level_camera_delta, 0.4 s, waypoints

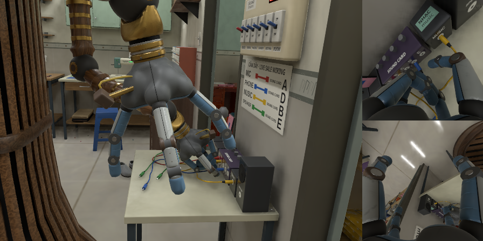R -8 200 488, 25 97 3, -10 0 100, 195, tips 0 -110 179, 109 0 179, 0 109 179, -109 0 179. L 141 427 918, 66 75 6, 9 0 -100, 44, tips 0 32 170, -27 0 110, 0 -32 179, 15 0 140. Base. Camera 1248, 1 26 96, 100 -4 0

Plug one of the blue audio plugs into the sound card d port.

R500500500t500500500i500500500m500500500r500500500 L500500500500500500491t500500510i501500504m500508499r507500489 B500500500
